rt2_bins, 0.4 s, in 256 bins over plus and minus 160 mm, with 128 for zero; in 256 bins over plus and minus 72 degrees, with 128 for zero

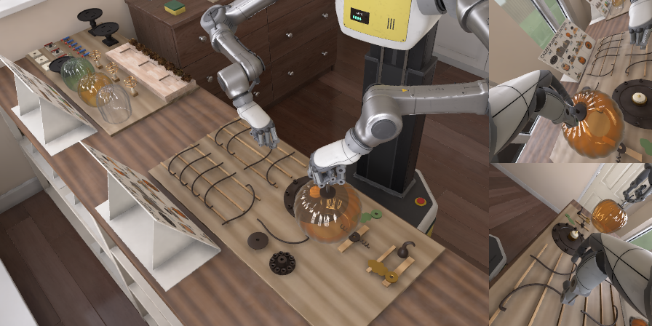R 520 -142 885, 0 2 -100, 21 98 2, 28, tips 15 20 122, 17 81 123, 7 47 80, -11 44 71. L 687 193 1041, 1 1 -100, -61 80 0, 0, tips 18 -41 122, 20 -58 124, 7 -48 68, -11 -47 60. Base. Camera 1386 620 1903, -51 -51 -69, -63 77 -10

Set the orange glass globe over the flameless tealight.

0 128 128 128 128 128 128 185 128 128 128 128 128 128 128 128 128 128 128 128 83 88 137 128 128 128 255 128 128 128 128 128 128 128 128 128 128 128 128 128 128 128
